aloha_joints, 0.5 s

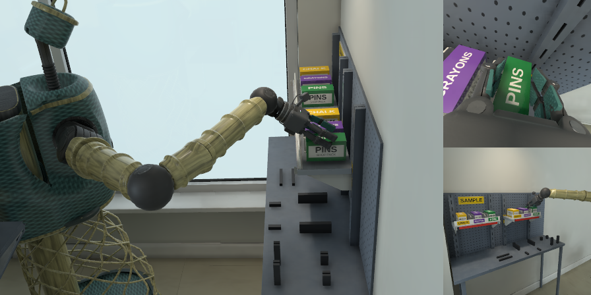R joints 140 78 49 111 50 68 69, 776 -612 1150, 73 -42 -54, -50 -86 0, 55. Torso joints 592. Base. Camera -29 -1779 1898, 32 82 -48, 91 -40 -9
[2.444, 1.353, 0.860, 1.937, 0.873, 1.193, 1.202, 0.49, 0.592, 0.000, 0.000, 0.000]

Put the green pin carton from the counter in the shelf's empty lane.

[2.441, 1.357, 0.857, 1.943, 0.858, 1.191, 1.209, 0.47, 0.592, 0.000, 0.000, 0.000]
